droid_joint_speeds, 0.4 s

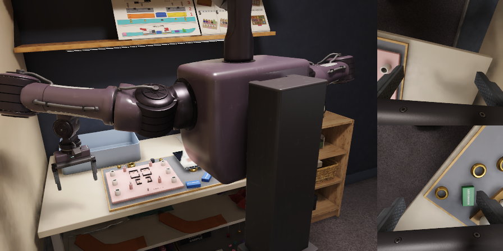R joints 97 82 -107 121 -80 -4 3, 364 -350 940, 0 0 -100, 81 59 0, 110. L joints 114 64 -131 98 -70 8 122, 466 380 941, 0 0 -100, 0 100 0, 110. Torso joints 770. Base. Camera -525 455 1459, 83 -44 -34, -48 -88 -4

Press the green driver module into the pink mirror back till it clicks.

[0.00, 0.02, 0.00, 0.02, 0.00, 0.00, 0.00, 0.00, 0.01, 0.02, 0.00, 0.02, -0.01, -0.01, 0.00, 0.00, 0.000, 0.185, -0.016, -0.010]
